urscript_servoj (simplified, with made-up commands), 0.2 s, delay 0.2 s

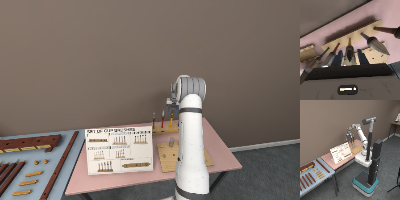R joints 18 42 80 0 59 5, 657 -197 221, -2 1 -100, -39 -92 0, 47. Torso joints 549. Base. Camera 12 130 819, 81 -18 -56, -22 -98 0
servoj([0.3192, 0.7397, 1.3886, 0.0020, 1.0296, 0.0826])
rq_move(147)
set_torso([0.549])
set_base([0.000, 0.000, 0.0000])

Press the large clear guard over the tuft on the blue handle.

servoj([0.3576, 0.6092, 1.6818, 0.0027, 0.8640, 0.1387])
rq_move(145)
set_base([0.000, 0.000, 0.0001])
